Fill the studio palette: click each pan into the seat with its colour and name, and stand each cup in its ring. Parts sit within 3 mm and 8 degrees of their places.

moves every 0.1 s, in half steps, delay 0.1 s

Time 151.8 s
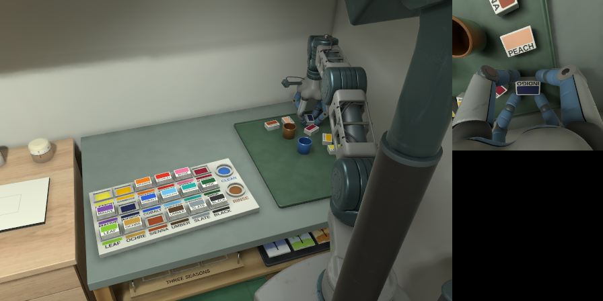C538 R573686538501600500570499572044t500469658i532500657m500532657r468500658e573616466

R497464497t500512495i483500493r519500492
R487458490500494500500
R472458479500486500500
R446464457500474500500e490440461
R420472438498464501500
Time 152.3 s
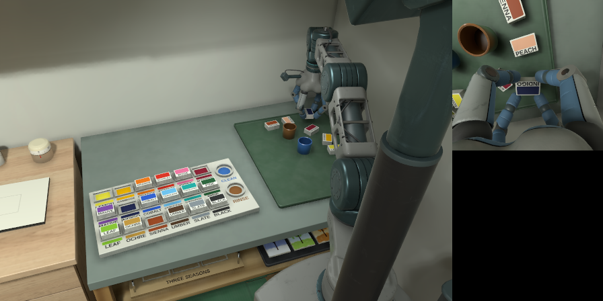C538 R570678536501600500566499575042t500470657i531500657m500531657r469500657e571611464

R404480423498460501500
R395488418500460500500
R392494417500458500500
R394498416498458501500
R392500417498460501500
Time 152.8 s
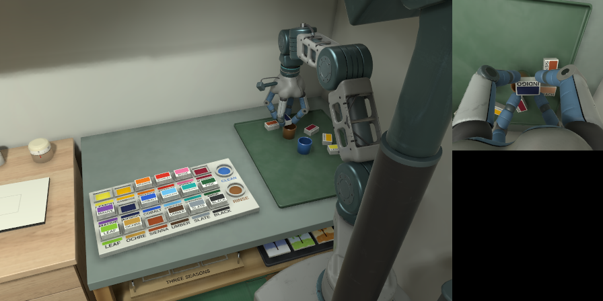C538 R545673516501600501535498593042t500470657i531500657m500531657r469500657e564594448

R392500415498460501500
R392500415498460501500
R392500417498460501500e465490467
R392500417497458499500
R395500418497458499500
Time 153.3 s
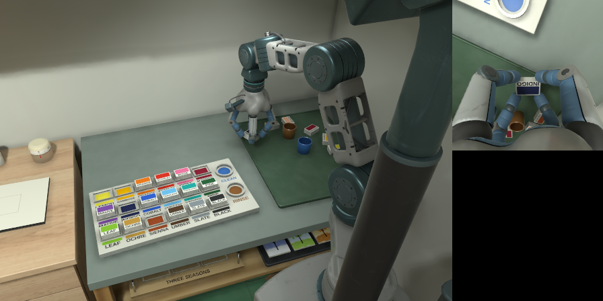C538 R516674494500600501498499600042t500470657i531500657m500531657r469500657e555588435

R390500417498460501500
R390500417498460501500
R394500416500460500500
R392502417500458500500
R392502417498458501500
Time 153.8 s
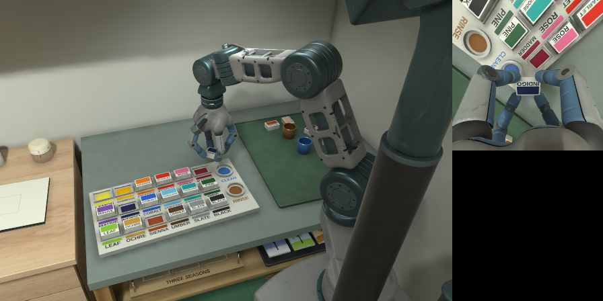C538 R488674471501600500461500592042t500470657i531500657m500531657r469500657e541587428

R393500418498460501500
R392500417499460503500
R392500415501460502500e429522475
R392502417500460500500
R396506420500458500500
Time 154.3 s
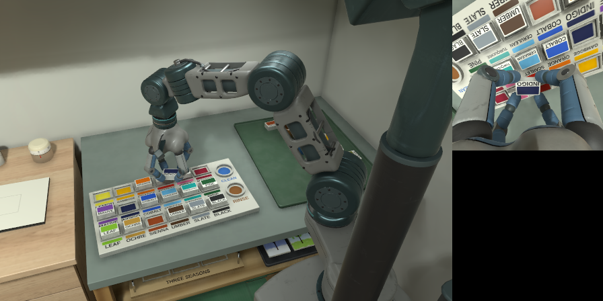C538 R459674448501600500430500571042t500470657i531500657m500531657r469500657e523590421

R406510428500458500500
R424512440499462503500
R449510460499472503500
R469508476500482500500
R485506489500490500500
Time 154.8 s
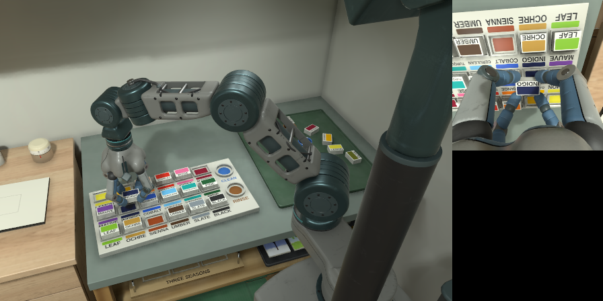C538 R437676430501600500410501543042t500470657i531500657m500531657r469500657e505597414

hold
R503498501501500502500
R503498501
hold
hold
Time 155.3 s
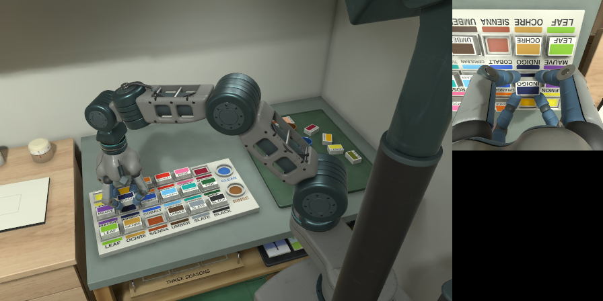C538 R435677429500600500408500539042t500470657i531500657m500531657r469500657e504598413

hold
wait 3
R501510502500502500500m499483493
R501520502500504500500m499483493
R501524502m499483493
R500520500m499483493
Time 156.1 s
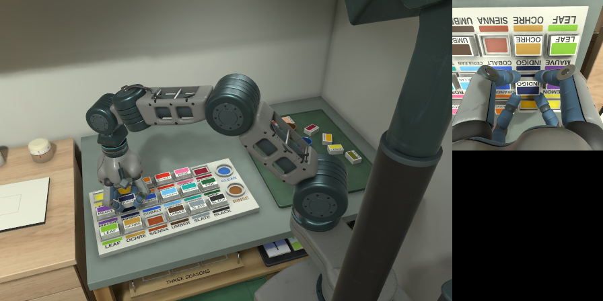C538 R435680429500600500408500540042t500470657i531500657m500531657r469500657e503598413

R500516500t500511496m499483493
R500512500t500508497i487500495m499487495r514500495
Rt500503499i496500499m500495499r505500499
Rt500499500i501500500m500501500r499500500
Rt500497500i503500500m500503500r497500500
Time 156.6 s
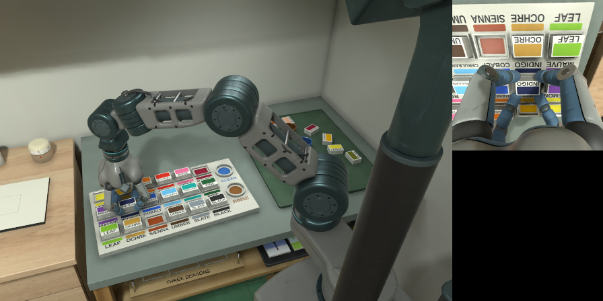C538 R435683429500600500408500540043t500469657i531500657m500532657r468500658e503599414

Rt500495500i505500500m500505500r495500500
hold
Rm500503500
Rt500498500i501500500
R500496500
R500484500
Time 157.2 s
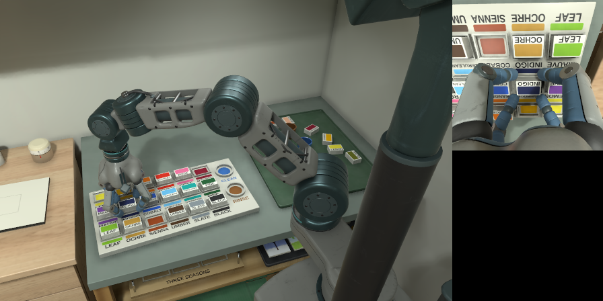C538 R435683430500600500409500540054t500464657i537500657m500537657r463500658e503599414

R498472501500498500500t500506500i495500500m500494500r507500499
R498476501t500512500i489500500m500488500r513500499
R500488500t500512500m500488500r513500500
Rt500512500i489500500m500488500r512500500
Rt500505500i496500500m500495500r505500500
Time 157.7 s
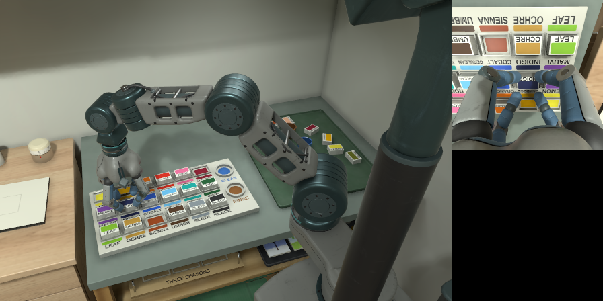C538 R435679430500600500408500540036t500473658i529500657m500528658r473500657e503598413

R500508500t500504500i496500500m500495500r504500500
R500518500i496500500r502500500
R500528500t500504499i496500499m500495498r505500498
R502536499t500508497i490500496m500489495r511500495
R500542500t500512494i485500492m500483491r517500491
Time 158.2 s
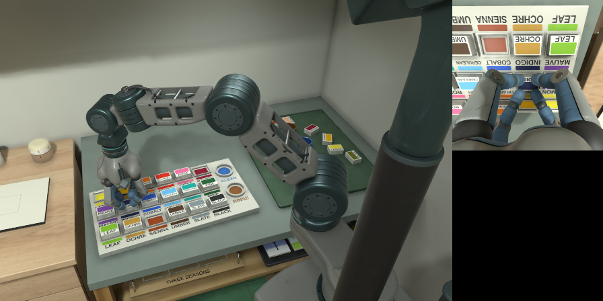C538 R435680429500600501408499540021t500480657i521500657m500520657r480500657e503598413

Ri486500493
R493518505t500507498
R493496505t500504500i495500498m500494497r506500497
R495482504
R498474501t500503499
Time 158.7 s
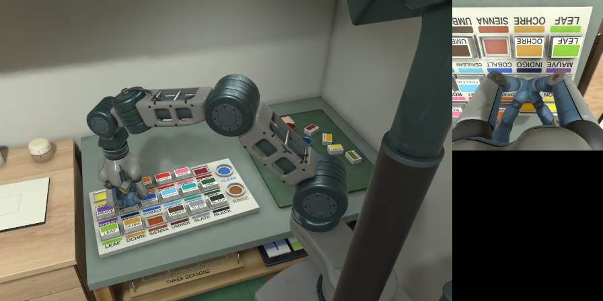C538 R435681429501600500408501539003t500488653i511500652m500510652r490500652e503599413

R500476500t500496501i502500500m500501500r499500500
R500484500t500484503i515500504m500515504r485500504
R500492500t500477504i524500505m500524505r475500505
Rt500480503i522500504m500523504r477500504
hold
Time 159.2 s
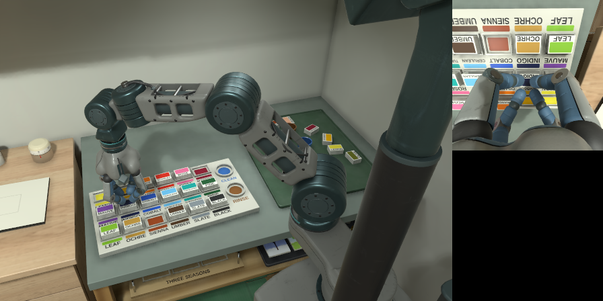C538 R435676430500600500408500540028t500475656i523500655m500522655r478500656e504597413

R500500500
R500496500
R500480500
R503464501
R514458507
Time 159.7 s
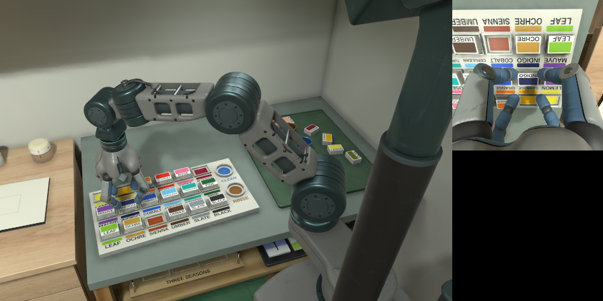C538 R435674430500600500408500540054t500463658i537500657m500537657r464500657e504597413

R529464518500498500500e532492511
R555476538500496500500e551484518
R578484554498494501500e568472524
R597492564498492501500e579470528
R606498569500492500500e584476526
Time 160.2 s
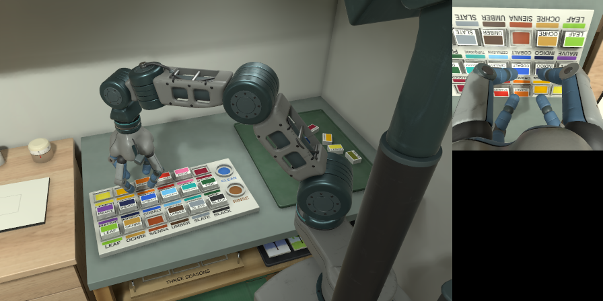C538 R446666437500600500407500537054t500463658i537500657m500537657r464500657e514592416

R608500573500492500500e582480525
R607500571499494498500e578484522
R607500571499494498500
R607500571499492498500
R608500573500492500500
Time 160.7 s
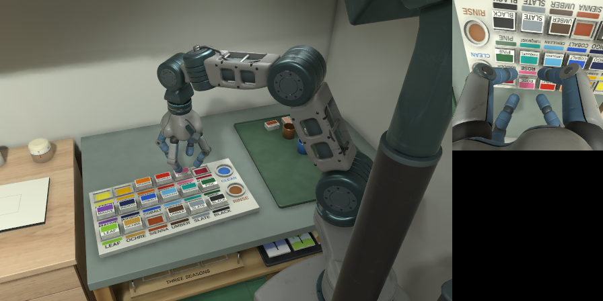C538 R474666456500600500405500530054t500463658i537500657m500537657r464500657e536586422

R608500573500494500500
R609500572500494500500
R607500571501492497500
R607502571501492497500
R607502571500494500500
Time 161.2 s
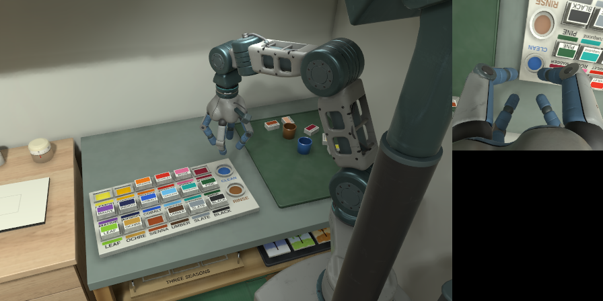C538 R503666476499600500403500523054t500463658i537500657m500537657r464500657e553584427

R608502573500494500500
R608504573500494500500
R605510572502494499500
R607514571502492499500e542520535
R607518571502492499500e542526539
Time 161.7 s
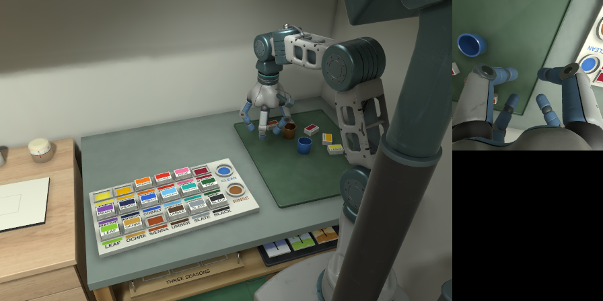C538 R531667495499600500401499517054t500463658i537500657m500537657r464500657e565586434

R607522571500494500500
R605524572500494500500
R604524570502494499500
R595524563502494499500
R578522552502494499500
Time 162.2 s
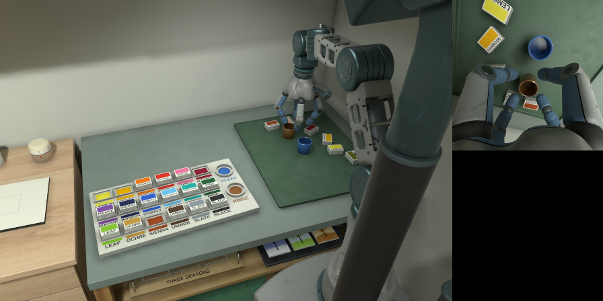C538 R559673514499600499401499510054t500463658i537500657m500537657r464500657e576594446

R549520536502494499500
R530514520
R513506510
hold
hold
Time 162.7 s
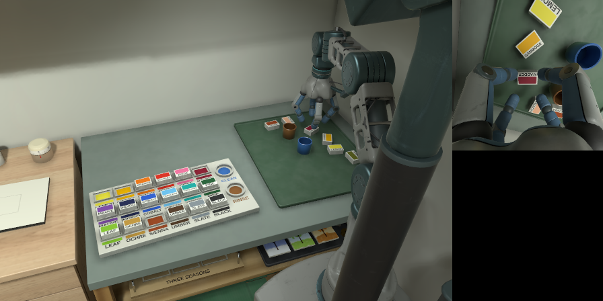C538 R573678523499600500400499506054t500463658i537500657m500537657r464500657e580601453

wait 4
R499500498
hold
hold
hold
R500516500500498500500
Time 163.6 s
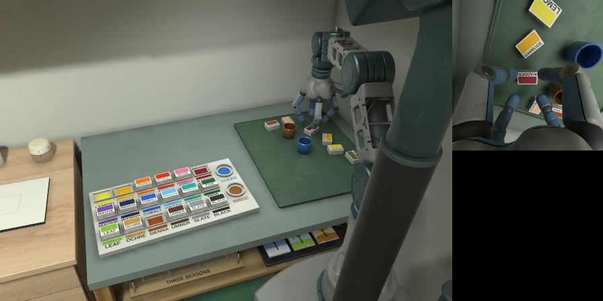C538 R572678523499600500400499507054t500463658i537500657m500537657r464500657e580600452

R502530499
R502534499
R500528500
R497522499
R500516500
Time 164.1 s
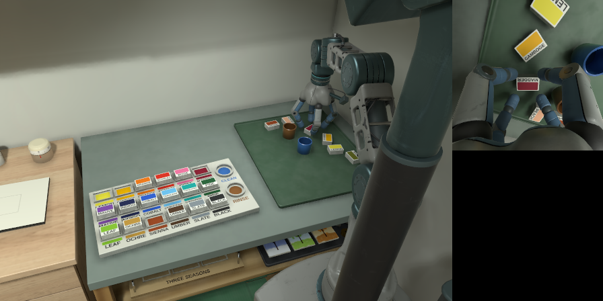C538 R572684523499600500400499506054t500463658i537500657m500537657r464500657e580602453

R500510500
Rt500506500i495500500m500495500r505500500
hold
R500500500t500506500r505500500
Rt500501500i495500500m500495500r501500500
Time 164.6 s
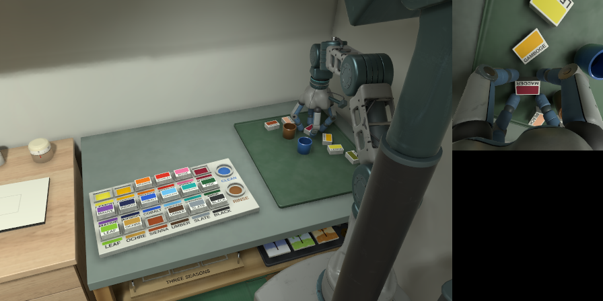C538 R572686523499600500400499506048t500467658i534500657m500534657r466500658e580602454

Rt500504498i495500498m500495498r505500498
Rt500509497i489500496m500488496r512500496
Rt500513495i483500493m500482493r519500493
Rt500513495i483500493m500482492r519500492
R500496500i483500493
R500478500
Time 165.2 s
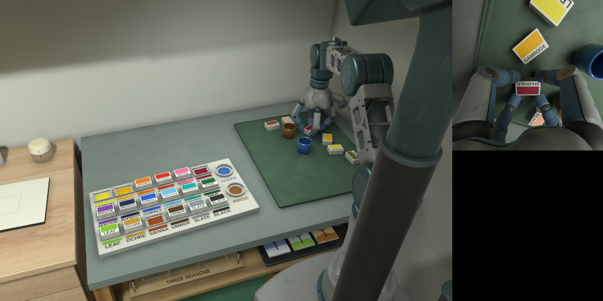C538 R572687523499600500400499506042t500470657i531500657m500531657r469500657e580602454

R499456498m500483493
R488450492501502497500
R472452484499504498500
R443460467500506500500
R422468452500508500500e476468462
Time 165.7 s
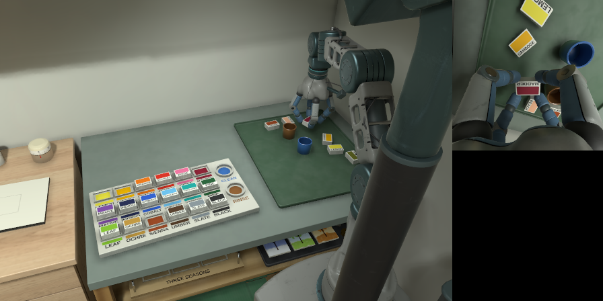C538 R568676520500600500400500508042t500470657i531500657m500531657r469500657e579598451

R405478442500510500500
R397486438498510501500
R392494436498510501500
R391498434498510501500
R394500436500510500500
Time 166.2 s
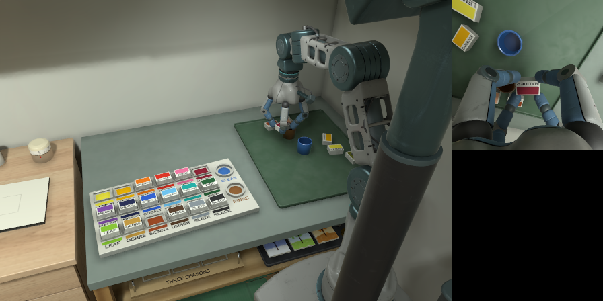C538 R542672504500600501401500517042t500470657i531500657m500531657r469500657e570590440

R394500437500510500500
R394500436498510501500
R394500436498510501500
R394502436498510501500
R392504436500510500500e450504484
